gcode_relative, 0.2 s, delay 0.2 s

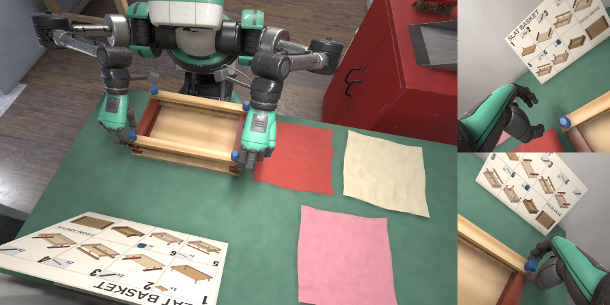R 594 -129 903, -1 -1 -100, 99 -11 -1, 19, tips 16 29 124, 24 63 126, 6 64 125, -10 41 62, -21 40 56. L 657 222 970, 1 0 -100, -100 9 -1, 44, tips 15 -18 124, 24 -76 125, 6 -76 125, -10 -41 66, -22 -39 60. Base. Camera 952 198 1511, -48 -4 -88, -10 99 1

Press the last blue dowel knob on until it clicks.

T1 G91 G1 X-0.1 Y0.0 Z2.1 A0.0 B0.0 C0.0 S4.3
T2 G91 G1 X0.0 Y0.0 Z0.0 A0.0 B0.0 C0.0 S43.9
